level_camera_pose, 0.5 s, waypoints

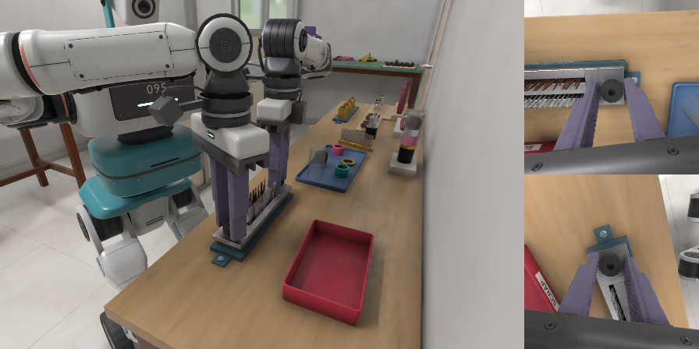R -44 277 370, 0 100 0, -60 0 80, 33. L 37 277 529, 0 100 0, 35 0 94, 33. Base. Camera 326, 1 45 89, 100 -2 0
R489569342500600500440500580033 L509569382500600500535500594033 B500500500

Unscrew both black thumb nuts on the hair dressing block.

R489569342500600500405500530000 L509569382500600500474500596000
